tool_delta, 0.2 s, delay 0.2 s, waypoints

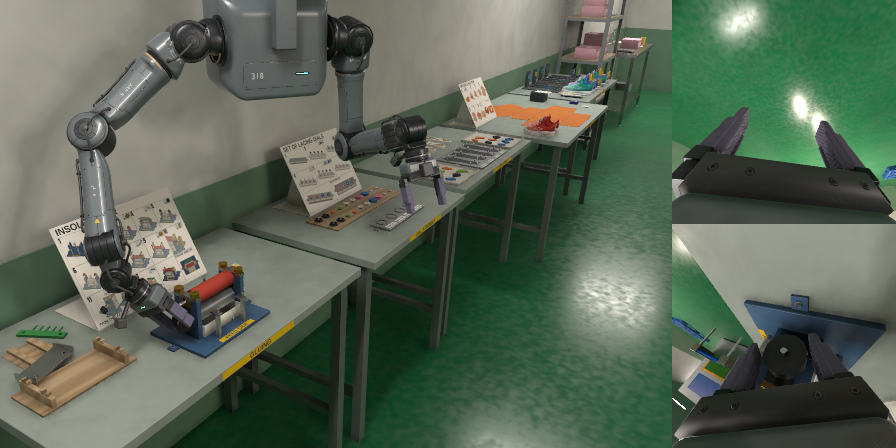R -387 843 1347, 63 75 19, -74 50 46, 67. L 260 577 1546, 24 94 -26, 88 -9 46, 94. Base. Camera 908, 1 38 92, 100 -2 0

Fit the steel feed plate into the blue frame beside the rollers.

R496490455500500500460 L500500499500501500500 B500500500
